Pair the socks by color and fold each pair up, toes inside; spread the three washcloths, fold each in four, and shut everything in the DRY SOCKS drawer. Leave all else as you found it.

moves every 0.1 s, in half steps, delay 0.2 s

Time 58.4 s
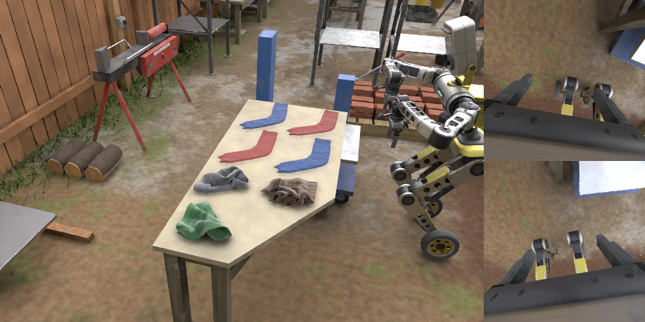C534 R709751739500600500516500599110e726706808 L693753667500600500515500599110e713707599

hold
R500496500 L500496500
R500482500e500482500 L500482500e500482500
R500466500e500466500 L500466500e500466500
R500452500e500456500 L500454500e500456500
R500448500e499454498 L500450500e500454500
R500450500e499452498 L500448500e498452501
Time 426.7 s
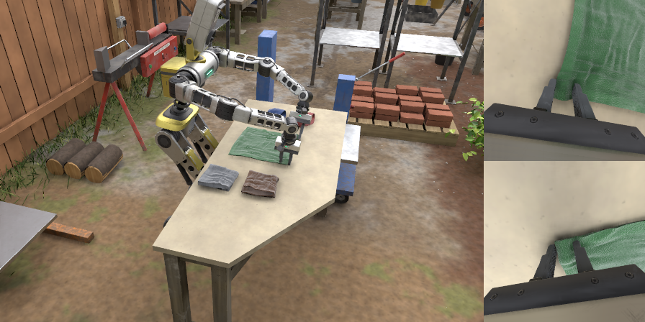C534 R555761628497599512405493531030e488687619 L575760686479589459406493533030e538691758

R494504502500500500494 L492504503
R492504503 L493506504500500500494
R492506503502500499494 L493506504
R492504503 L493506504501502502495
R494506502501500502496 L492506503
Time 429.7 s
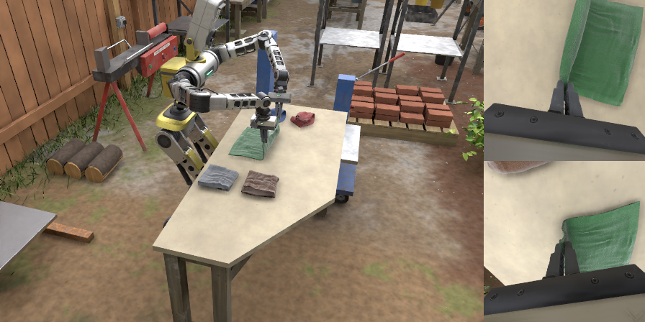C534 R529736637510599507406507532004e461669600 L549736695495590457405510530005e536660784

R440518522496500491500 L442518521498498489500e494492516
R442526521498500489500 L443528523500498488500e501510516
R445532519499502491500 L445530519500498488500e507528514
R449534517497502492500 L452530517498498489500e509532511
R453536516497500492500 L458534516499498491500e511530502
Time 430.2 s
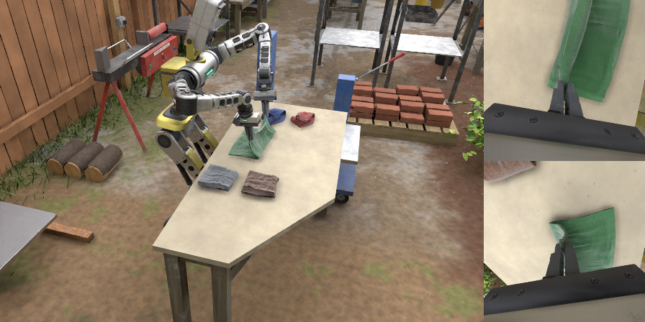C534 R514737643520598504407518533004e448670596 L534738701506589456406520529005e533654789

R456536517498500494500 L459536515499498491500e512532497
R461540514498500494500 L463538512500498493500e513538491
R467540512497500495500 L469538511500498493500e514540493
R472536509497500495500 L475536509498498494500e512540492
R477534508499500496500 L479532509498498494500
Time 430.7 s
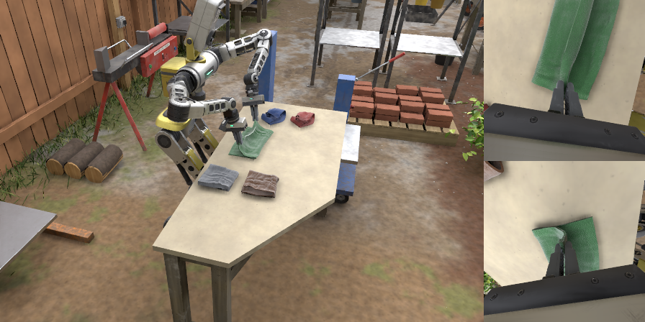C534 R501747647527596502409525533004e440676594 L522747705514588455408528527005e536663789

R483532507499502496500 L483530507
R486530504e500524500 L486528504501500497500
R492522503499500498500 L492522503501500497500
R496516501 L495516503
L498508501499500498500
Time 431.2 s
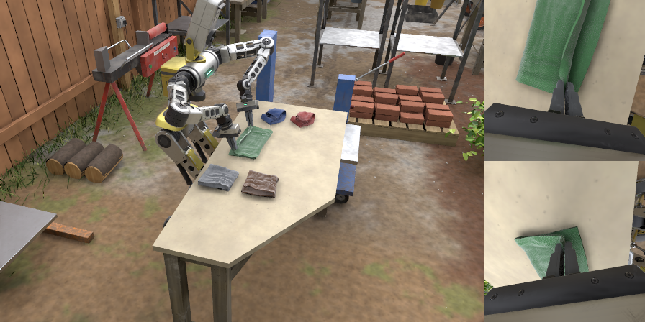C534 R495756649530595500410528533004e439681593 L516755707518587454409532526005e538673787

hold
R500500500
L500500500
R498500501500500500525 L500500500500500500526
R497500502501500502500 L498500501501500502500
R494500502501500504500 L495500503502500503500
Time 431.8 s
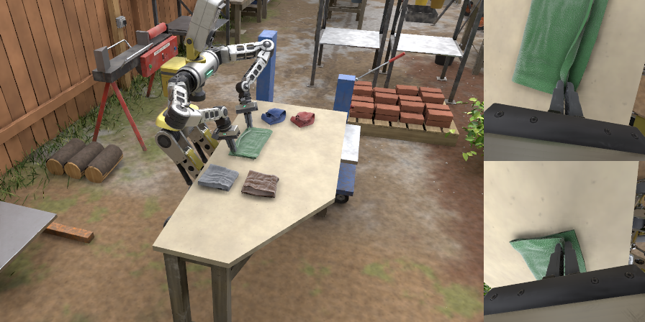C534 R495758650531595500410529533004e439682593 L516757707519587454409533525005e538676787

R489498502503500508500 L489498505502502506500
R484498505505500511500 L484498505504502509500
R481498508505500516500 L480498506505502511500
R478498507505498518500 L477500508505504516500
R473496510506498520500 L472498509505504518500
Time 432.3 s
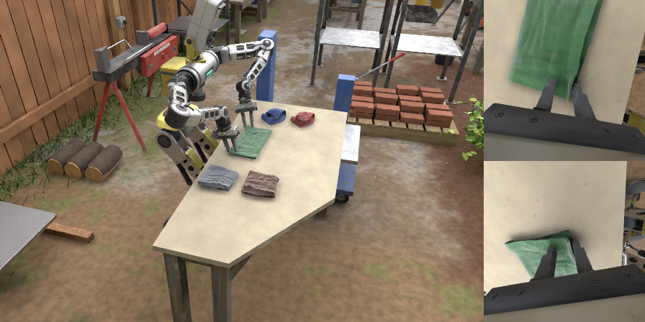C534 R492758650525597502409523534029e439682593 L514757708514588456408528527031e538674787

R469496511509498521500 L471496510508504519500
R472490509509498521500 L473490510507504517500
R478484507508500519500 L477484508505504516500e494468499
R486474507504500514500 L484472505504502514500e491458501
R492466503502500511500 L492464503504502509500e488454500
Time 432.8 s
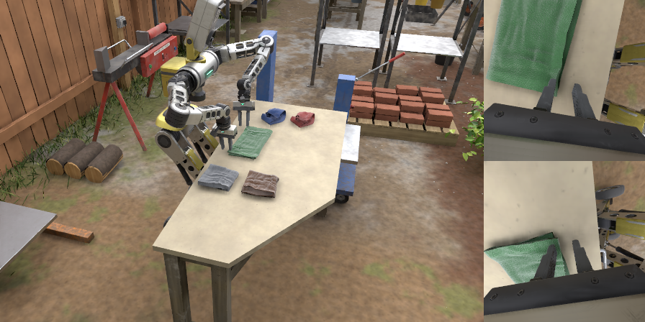C534 R485757653507599509406504533029e439680593 L507756710499592461406512531031e538670787

R506456498 L502456499503502505500
R517454493 L512456497502502503500
R521462491 L517460493
R520470494499500498500 L514470493499500503500
R512484497 L509484496
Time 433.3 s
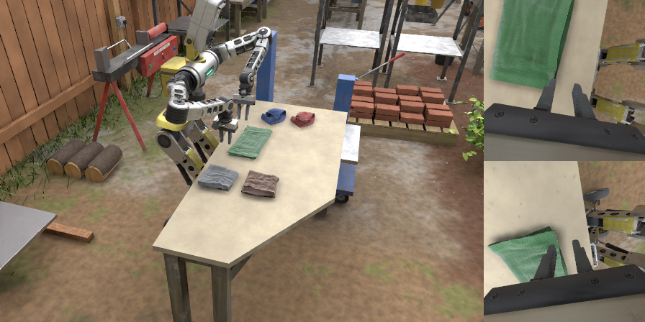C534 R485747653499599511406496533029e439677594 L506746711491593464406504533031e534658788

hold
R500500500
L500500500
R500500500500498500540 L500500500500500500514
R501500502500492500540 L507498500
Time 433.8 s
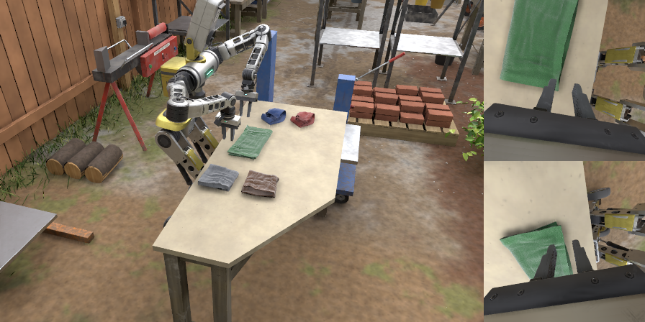C534 R488743652500599511406496533029e440675594 L508742710490593463406503533031e533656790

R505500504500484500540 L517496501
R511502510499476498532 L527494501
R515502512499468498500 L534492501499498503500
R518500512498464497500e534486509 L537490502
R518500512498464497500 L537490502
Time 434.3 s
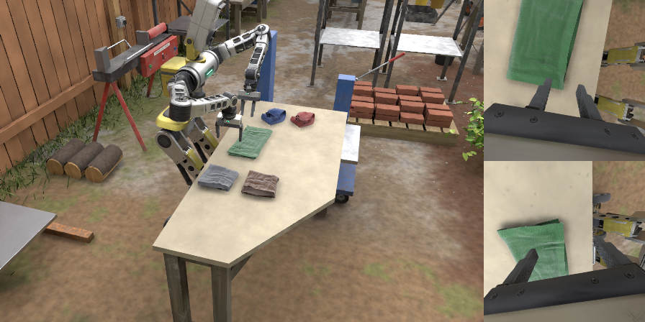C534 R489743653499599510402497520100e442675594 L512741710490592463406503533045e533656792

R518502512499464498500 L537492502
R519504514499464498500 L537492502499500503500
R520502516498464497500 L537490502
R520502516498464497500 L537490502499498503500
R522504515497466499500 L536492500e498500504
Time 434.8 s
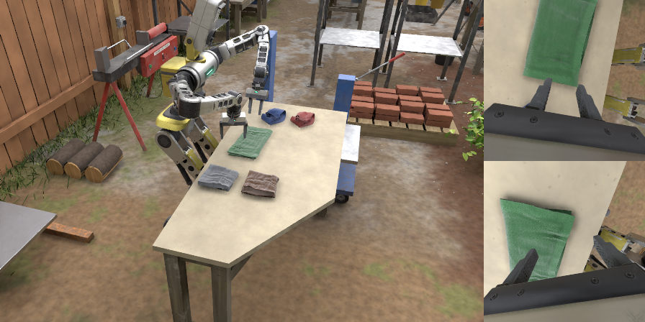C534 R494743657498600508401499486100e451673596 L522739711488592463405501532045e532659797

R523504516497466499500 L538492499
R523504516499464498500 L538490499498500501500
R521504517498464497500e531490515 L537490502499500503500
R524504518498464497500 L535492503
R526506519499464498500 L535492503499498503500
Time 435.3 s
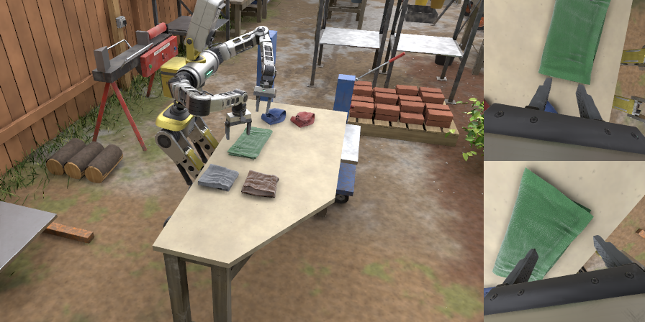C534 R500744661497600505411500454100e461672600 L532736711487592462405499532045e532661799

R531510522499464498500 L536492500
R535514527498464497500 L538492499
R536516529498466497500 L536492500501500502500
R536520529499466498500 L536490500499498503500e503498493
R534522526499464498500 L535492503e502500496
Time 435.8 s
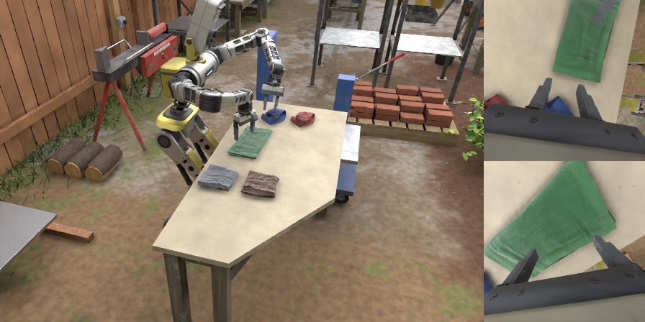C534 R508747668499600502432501427100e472672606 L542734711485591462405498531045e532663799

R531524522498464497500 L535492503e502502496
R523526516498464497500 L534492501499500503500
R515526512497466499500 L533490500
R508530505499480498500 L532492501
R503532501 L532492501
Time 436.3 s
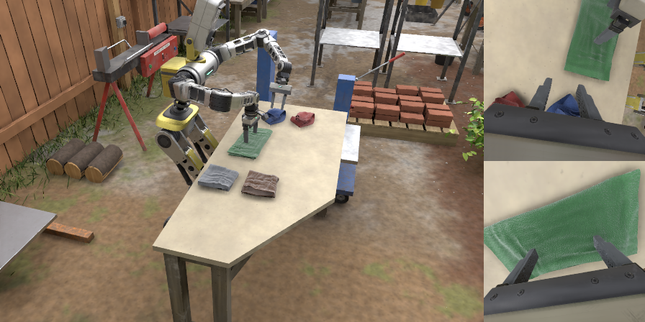C534 R516753673500600500459500409100e482675613 L551731712483591461405495530045e533664798

R500528500500500500500 L524494501500498500500
R500520500 L516496499
R500512500 L509498499
R500506500 L504500499
hold
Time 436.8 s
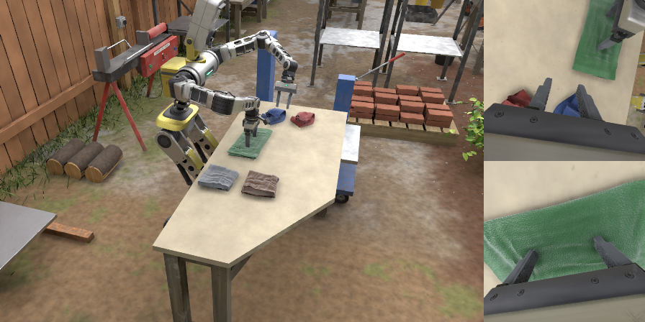C534 R517760674500600500465500406100e484679615 L558730712483591461405495529045e534665796

hold
hold
R500506500500506500500
R504506499500512500500
R507504500500520500500
R509504499500526500500
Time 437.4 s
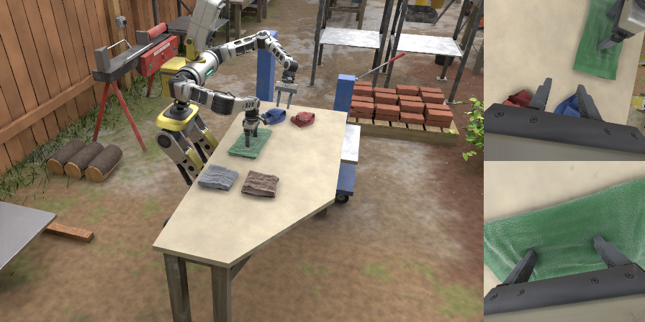C534 R517760674500600500463500407100e484679615 L558730712484591461405495529045e534666796

R511506498500530500500
R512506500500530500500
R512504500500530500500
R511504498500530500500e503498505
R511506498500530500500e505498504 Le500500500
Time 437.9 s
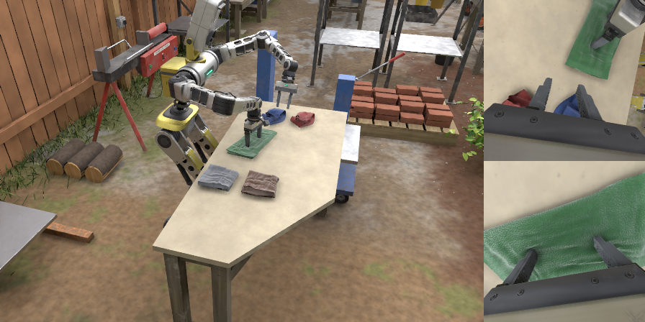C534 R519760674500600500442500418100e485680616 L558730712484591461405495529045e534666796

R512504500501530502500
R512506500500530500500
R511506498500530500500
R511504498500530500500
R511506498500530500500
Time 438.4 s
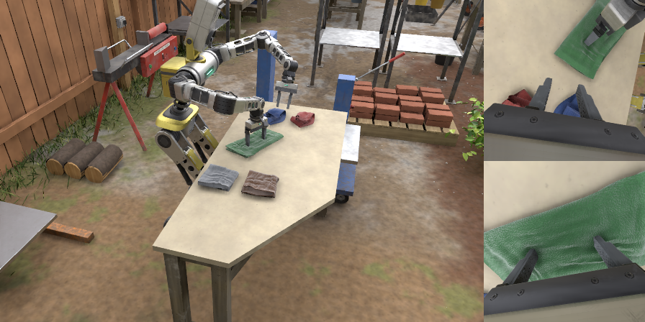C534 R522760674500600500423500436100e486679617 L558730712484591461405495529045e534666796

R512506500500530500500
R510504501500530500500
R511506498500530500500
R511506498500530500500
R511504498500530500500
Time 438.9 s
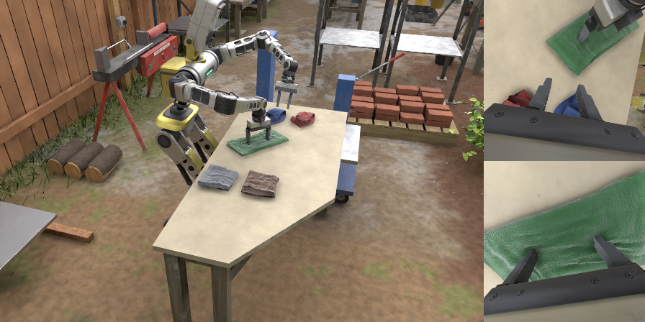C534 R525760674500600500409500458100e487680618 L558730712484591461405495529045e534666796

R511504498500530500500
R512506500500530500500
R512506500500530500500 L500500500
R512504500500530500500
R511504498502530499500
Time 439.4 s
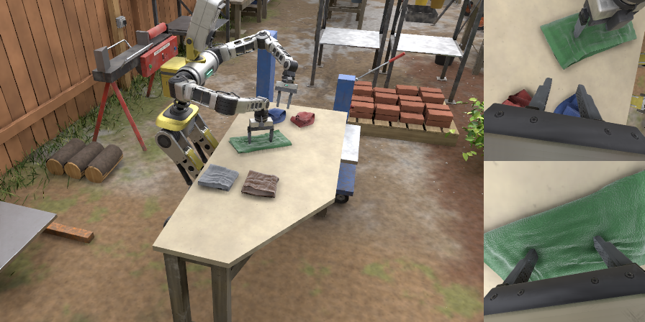C534 R528760673500600499402500483100e488681619 L558730712484591461405495529045e534666796

R511506498502530499500e502496503
R511506498500532500500e504498507 Le501498497
R512504500500530500500
R512506500500530500500
R511504498500530500500
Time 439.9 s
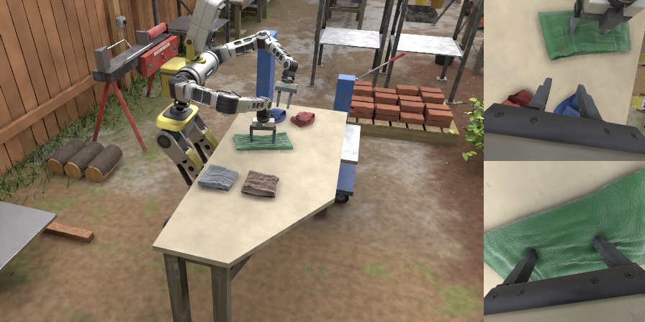C534 R531760673500600500400500509100e488681620 L558729712484591461405495529045e534666796

R511504498500530500500
R511506498500530500500
R512506500500530500500
R509504499500524500500
R506504498500518500500
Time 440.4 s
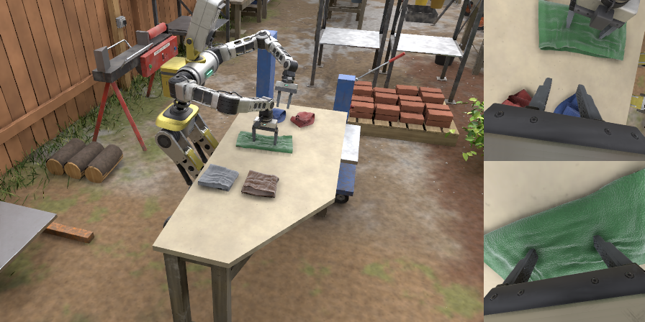C534 R534760673500600500406500534100e489681621 L558730712484591461405495529045e534665796

R503506498
hold
hold
R502498499500502500500
R502488499
R501478497
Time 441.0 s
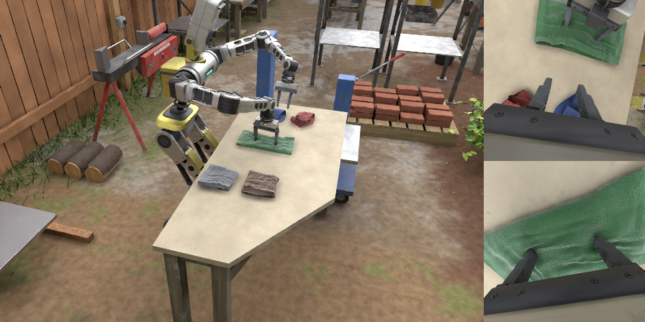C534 R535760673500600500410500543100e490682622 L558730712484591461405495529045e534665796

R499472498
R500478500
hold
hold
hold
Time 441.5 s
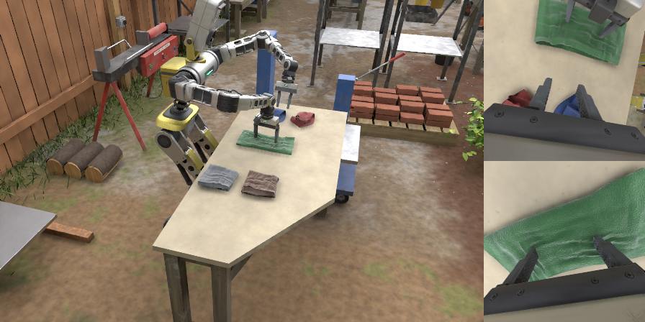C534 R535755673500600500410500544100e489679621 L558730712484591461405495529045e534665796

R513488494511496498494 L503508486499500503500
R528476484522492497500 L506516470501502504500
R550472467528490499494 L512528445501502504500
R565474457528488499500 L517538427502500503500
R569480455528488499494 L518544421502500503500e517526410
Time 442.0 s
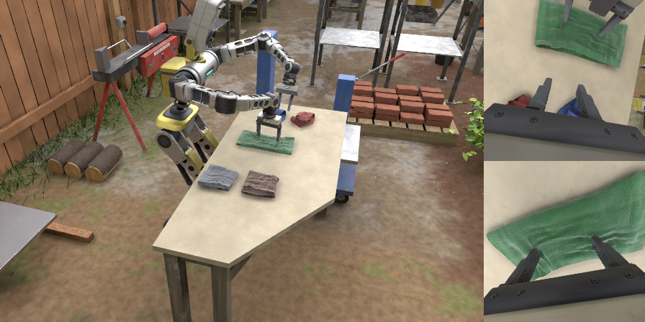C534 R539752670501599510409496541088e487680618 L559732707481590461405493530045e536667793

R562490457527488497500 L519544423
R555500459519492497494 L519544427499500503500
R547512462513494498500 L519544427499500503500
R542520465512494500494 L518546433501500502500
R535524470511496498500 L518546440501500502500
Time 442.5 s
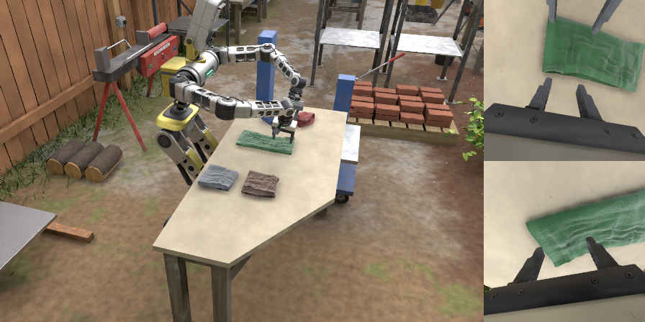C534 R556748659500595532405490531076e487685618 L564744687478590462405489530045e540675770

R523526480511496498494 L514544462
R512528490 L507540481500500500500
R505528497503498498494 L506534494
R503528501 L502530499
R500524500500500500494 L500524500
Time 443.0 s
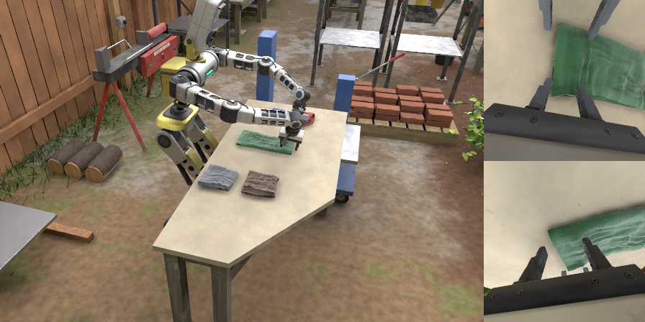C534 R562755653499591540404488526058e491692625 L567755676476590463406488531045e536687751

R500518500 L500518500
R500512500500500500494 L500512500e500504493
R500506500 L500508500500500500497e498496497
L500506500500500500490
L500506500500500500505
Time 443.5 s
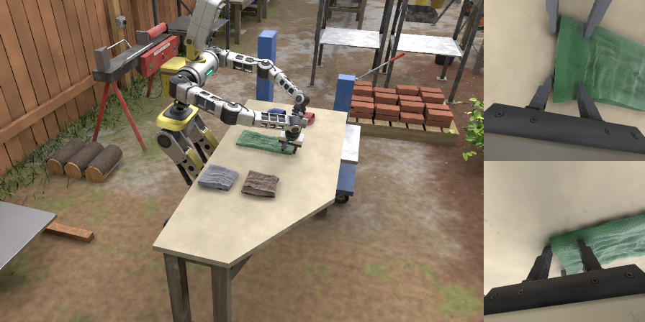C534 R562760653500591541404488525046e492695626 L567760676477590463406488531045e536691750

L503506501500500500509
hold
R500504500498500501497
R500504500498500501497 L500506500
R500504500500500500500
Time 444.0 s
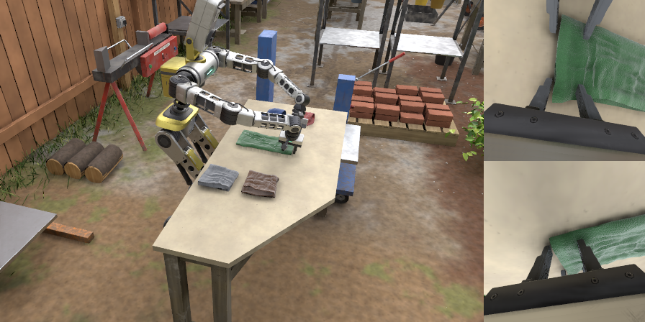C534 R562760653500591541404488525045e492695626 L567760676476590463406488531044e535691749

hold
hold
R498504501500500500493 L498506501500500500493
R496504501 L497506502
R494504502500500500493 L494506502500500500493
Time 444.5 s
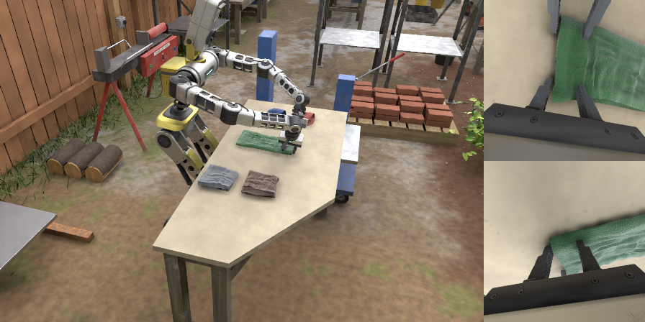C534 R562760653500591541404488526036e492695626 L567760676476590463406488531044e536690749

R494504502 L492506503
R494504502498500501493 L492506503502500499493
R493504500 L492506503
R494506502500500500493 L494506502500500500493
R494506502 L493506504
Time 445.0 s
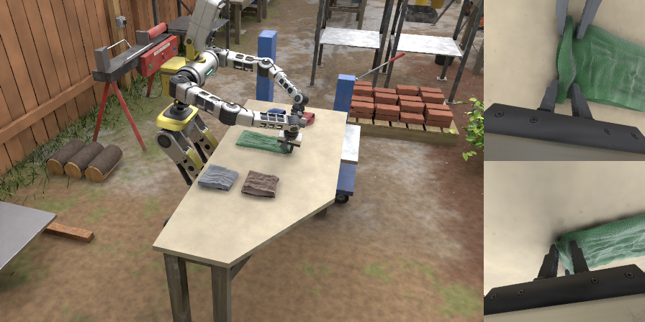C534 R561760654500591541404488526022e491695625 L566760676477590463406488531024e536689751

R494506502500500500494 L495508503501500502493
R491506501 L492506503
R493508500498500501495 L492508503502500499495
R493506500 L492508503
R493508500 L492510503
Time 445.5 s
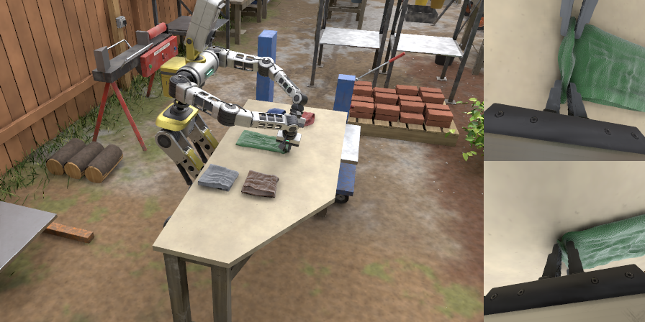C534 R559760654500591541404489525010e489695623 L564759677477590462405488530010e537689753

R494508499 L493510504501502502500
R496508498501500502497 L495510503501502502497
R498508497501500502497 L497510502501500502497
R498508497498502501497 L497510502503500501497
hold
